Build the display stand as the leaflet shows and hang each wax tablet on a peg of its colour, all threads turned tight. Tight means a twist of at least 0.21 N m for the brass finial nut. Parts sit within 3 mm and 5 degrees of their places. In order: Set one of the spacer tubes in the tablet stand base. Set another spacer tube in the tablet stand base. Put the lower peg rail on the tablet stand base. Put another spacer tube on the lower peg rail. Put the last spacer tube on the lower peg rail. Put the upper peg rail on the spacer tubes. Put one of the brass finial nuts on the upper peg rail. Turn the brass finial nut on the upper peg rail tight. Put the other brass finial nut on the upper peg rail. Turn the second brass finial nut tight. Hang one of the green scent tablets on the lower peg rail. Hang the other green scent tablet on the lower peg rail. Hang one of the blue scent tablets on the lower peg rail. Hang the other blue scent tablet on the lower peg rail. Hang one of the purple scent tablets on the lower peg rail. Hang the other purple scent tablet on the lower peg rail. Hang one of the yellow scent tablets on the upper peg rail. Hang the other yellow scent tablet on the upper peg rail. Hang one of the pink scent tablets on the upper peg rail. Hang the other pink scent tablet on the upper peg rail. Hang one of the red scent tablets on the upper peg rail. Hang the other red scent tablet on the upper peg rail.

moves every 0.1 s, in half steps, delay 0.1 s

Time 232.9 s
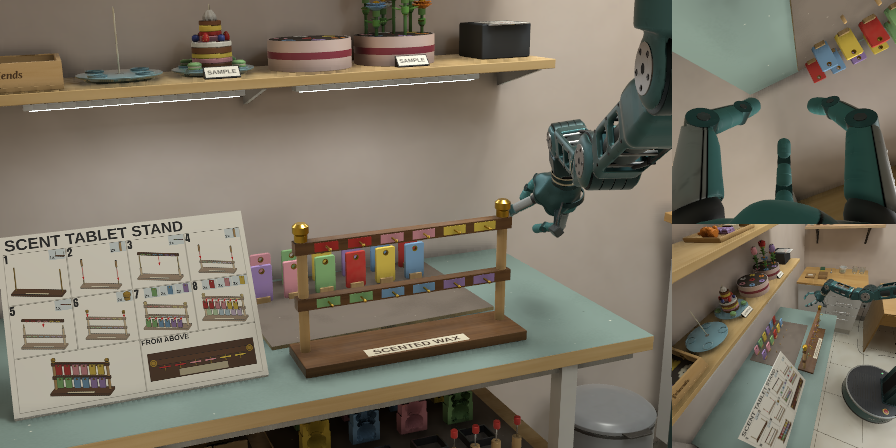C517 R593624671462558572432430520064t500460652i535520653m465520652e601575567

B549500501
B557500501
B560500501
B561500500
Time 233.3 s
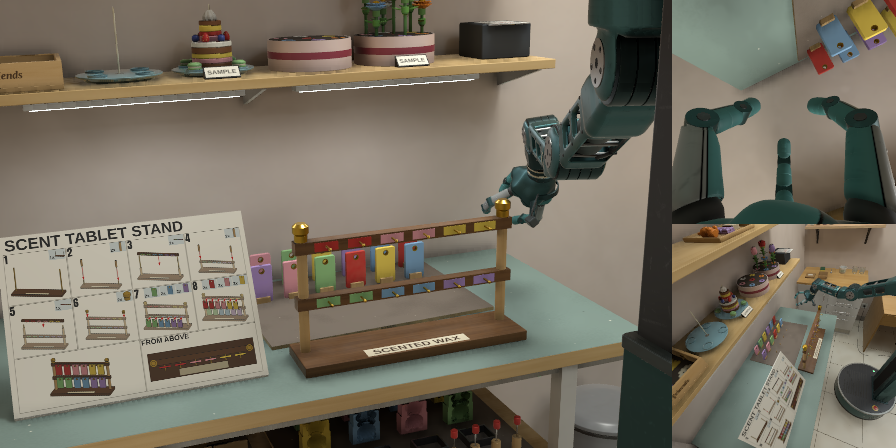C517 R585625693462558572432430520064t500460652i535520653m465520652e594575586

B558500500
B553500500
B545500500
B534500499
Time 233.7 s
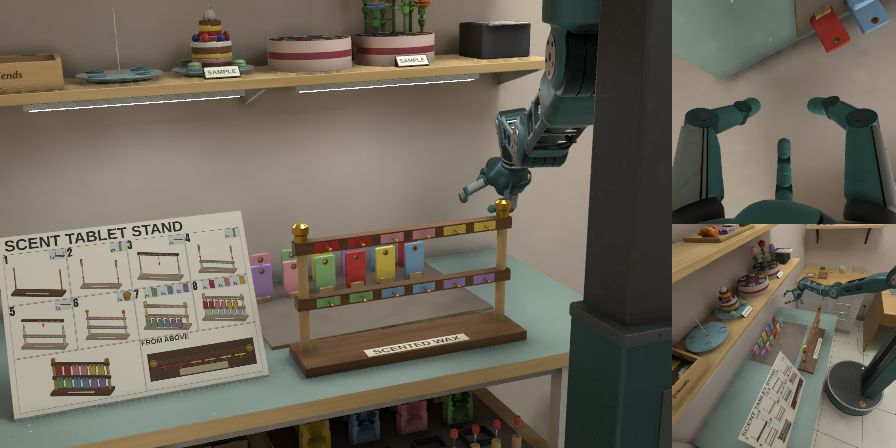C517 R578625714462558572432430521064t500460652i535520653m465520652e586575611

B521500499
hold
hold
hold
